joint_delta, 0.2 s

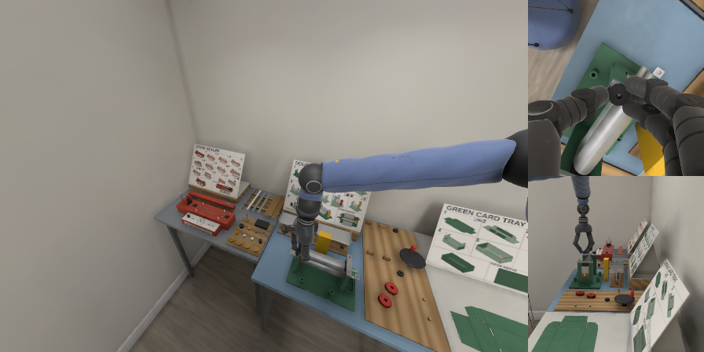R joints 99 13 -109 116 -71 1 163, 582 80 176, -1 1 -100, 87 49 0, 17, tips 0 -20 176, 15 20 178, -15 19 178. Torso joints 794. Base. Camera 138 33 829, 75 35 -56, 42 -91 0

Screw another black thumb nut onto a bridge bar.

R510498489502512506382507t500496500i500505500m500504500 T499 B500500500
